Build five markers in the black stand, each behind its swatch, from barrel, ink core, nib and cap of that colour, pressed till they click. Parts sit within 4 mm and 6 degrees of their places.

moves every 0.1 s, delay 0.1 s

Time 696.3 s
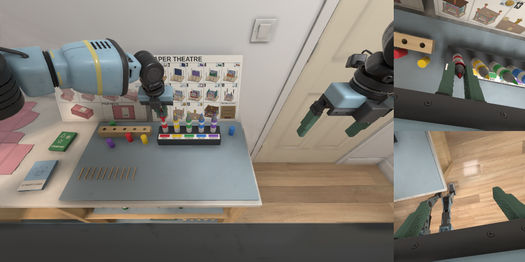C550 R579577314499600501600501500110e637540265 L466612367500598517600500500017e415536304 E500550

L500510500
L500513500
L500514500
L500514501
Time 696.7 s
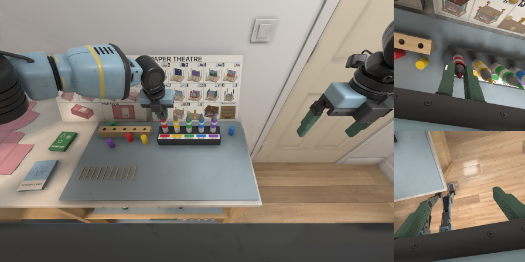C550 R579577314499600501600501500110e637540265 L466616367500598517600500500017e415538304 E500550

L500516500
hold
L499514499
L499504499
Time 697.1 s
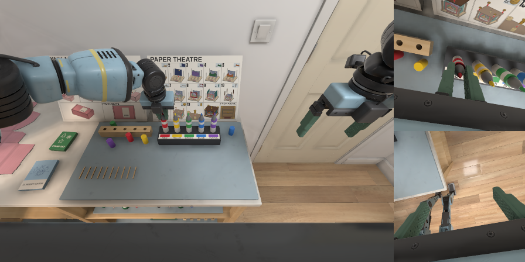C550 R579577315499600501600501500110e637541266 L466617368500598519600500500017e416539306 E500550

L499494498
L499492499e500493499
Le501493499
hold
